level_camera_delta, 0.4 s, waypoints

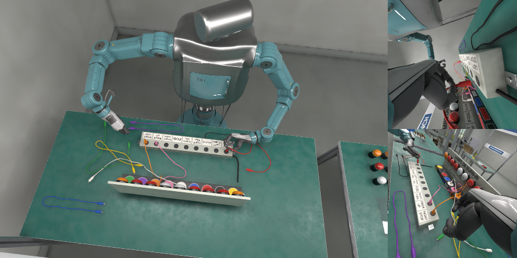R -307 1104 505, 22 97 14, 57 0 -82, 9, tips 18 30 106, 18 65 108, 7 44 74. L 212 1195 426, -62 43 -66, 78 25 -58, 0, tips 17 -40 106, 20 -49 107, 6 -45 63. Base. Camera 1293, 3 91 41, 100 -3 0

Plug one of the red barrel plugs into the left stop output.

R500500500t500500500i500501499m500500499 L500500500500500500500t502488493i502511492m500500500 B500500500
